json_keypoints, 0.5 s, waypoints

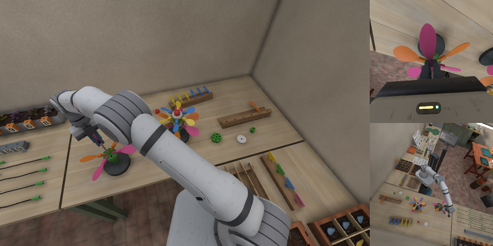R 276 610 170, -15 -24 -96, 83 -55 0, 8. Base. Head 11 53. Camera -4 165 801, 59 12 -80, 20 -98 0
{"arm": {"points": [294.5, 638.5, 284.7, 264.2, 617.5, 169.7, 287.7, 602.0, 169.8]}, "base": [0.0, 0.0, 0.000], "head": [0.199, 0.930]}

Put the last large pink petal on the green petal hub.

{"arm": {"points": [294.7, 637.8, 264.1, 265.0, 616.9, 148.9, 287.3, 602.1, 148.9]}, "base": [0.2, 0.0, 0.000]}
